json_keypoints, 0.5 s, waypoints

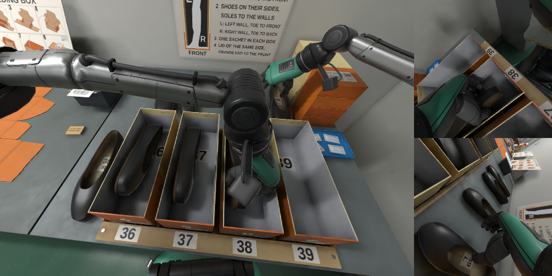R 610 -274 67, 31 -18 -94, 21 97 -11, 63, tips 15 8 125, 21 85 126, 4 86 125, -13 86 121, -28 89 109. L 289 -95 69, 4 33 -94, 25 91 33, 29, tips 14 -24 124, 22 -67 125, 5 -69 126, -12 -68 122, -27 -63 109. Base. Head -5 41. Camera 175 -7 408, 60 -6 -80, -8 -100 2
{"right": {"points": [573.1, -253.0, 178.9, 601.1, -314.5, 71.3, 618.6, -233.8, 61.9], "thumb": [14.9, 7.5, 124.5], "index": [20.9, 85.3, 125.7], "middle": [4.0, 85.9, 125.5], "ring": [-12.6, 86.1, 121.2], "little": [-27.8, 88.9, 109.3]}, "left": {"points": [284.3, -133.8, 181.9, 295.0, -72.1, 76.7, 282.5, -117.0, 60.6], "thumb": [14.0, -24.1, 123.9], "index": [21.7, -67.5, 125.1], "middle": [4.5, -69.2, 125.6], "ring": [-12.2, -68.4, 122.0], "little": [-27.0, -63.2, 109.1]}, "base": [0.0, 0.0, 0.000], "head": [-0.080, 0.711]}

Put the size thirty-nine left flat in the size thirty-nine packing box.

{"right": {"points": [573.1, -252.9, 179.2, 601.2, -314.3, 71.6, 618.7, -233.7, 62.2], "thumb": [14.9, 7.8, 124.5], "index": [20.8, 86.0, 125.7], "middle": [4.0, 86.0, 125.5], "ring": [-12.5, 85.7, 121.2], "little": [-27.6, 88.2, 109.5]}, "left": {"points": [283.9, -133.8, 174.7, 293.8, -78.8, 67.1, 285.1, -110.5, 55.7], "thumb": [15.3, -57.2, 112.0], "index": [20.2, -48.6, 119.1], "middle": [4.7, -57.9, 121.5], "ring": [-12.3, -63.1, 120.3], "little": [-26.8, -62.7, 109.0]}, "base": [0.1, 0.0, 0.000]}
